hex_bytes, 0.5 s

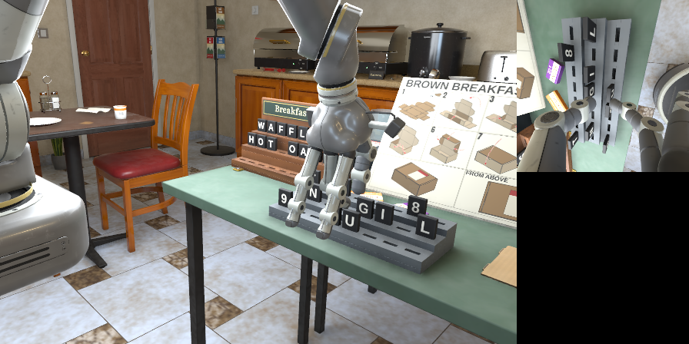R 166 244 692, 23 95 23, -67 33 -67, 22, tips 0 -24 176, 30 123 159, 0 22 178, -30 125 157. Base. Camera 340, 0 29 96, 100 -1 0

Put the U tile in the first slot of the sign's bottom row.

83583C83E8117F87FCDA0800800800800800800800800800800800800800800800
